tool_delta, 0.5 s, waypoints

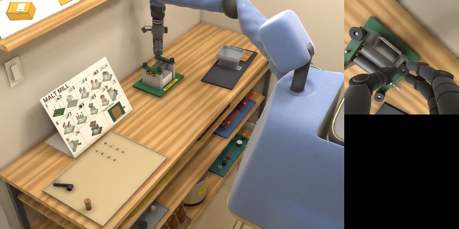R -68 1148 1970, -1 100 0, -5 0 100, 15, tips 0 -19 177, 15 19 179, -15 17 178. Base. Camera 1297, 0 63 78, 100 -1 0

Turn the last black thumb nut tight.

R500500499500500500513t500494500i500506500m500506500 B500500500
